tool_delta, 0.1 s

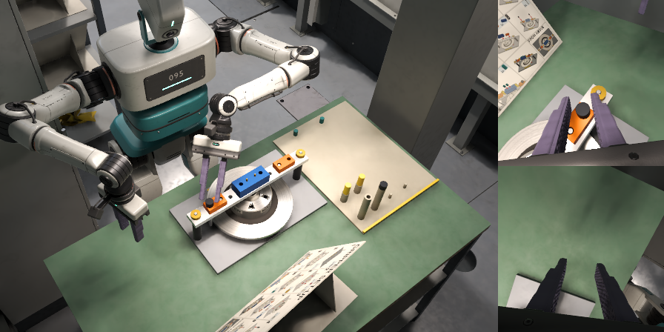R -266 1201 706, 0 100 0, -77 0 64, 45. L -69 1225 834, -13 72 -68, -98 0 19, 32. Base. Camera 1414, 3 79 61, 100 -3 0

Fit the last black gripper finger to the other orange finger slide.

R500500500 L507490486500500500500 B500500500
